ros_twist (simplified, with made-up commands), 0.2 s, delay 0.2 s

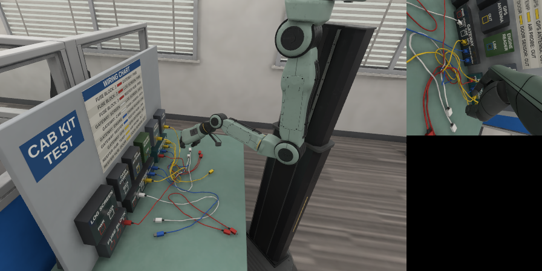R 254 -397 130, -17 -54 -82, 96 -28 -1, 16, tips 20 31 149, 21 80 150, 8 53 89, -13 48 80. Base. Camera 738 468 816, -47 -70 -53, -84 54 4

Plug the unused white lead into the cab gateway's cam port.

twist: {linear: {x: -0.054, y: -0.093, z: -0.079}, angular: {x: -0.04, y: -0.04, z: -0.51}}
gripper: {position: 0.016}
thumb: {thumb_x: 0.000, thumb_y: 0.000, thumb_z: 0.000}
index: {index_x: 0.000, index_y: 0.000, index_z: 0.000}
middle: {middle_x: 0.000, middle_y: 0.000, middle_z: 0.000}
ring: {ring_x: 0.000, ring_y: 0.000, ring_z: 0.000}
cmd_vel: {linear: {x: 0.000, y: 0.000}, angular: {z: 0.00}}
